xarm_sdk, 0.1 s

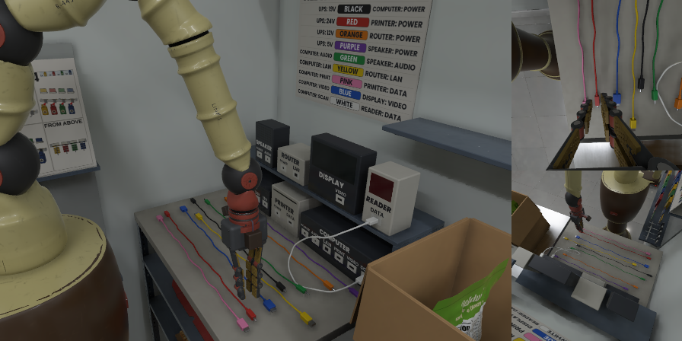R 440 -168 71, 0 -7 -100, 100 -1 0, 18. Base. Camera 85 -756 660, 50 77 -40, 84 -54 0
arm.set_servo_cartesian([439.8, -168.3, 71.5, -179.8, 4.0, 89.3])
arm.set_gripper_position(116)
base.move(0.0, 0.0, 0.0)

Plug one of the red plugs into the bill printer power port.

arm.set_servo_cartesian([439.7, -169.8, 66.3, -179.8, 4.1, 89.5])
base.move(0.1, 0.0, 0.0)
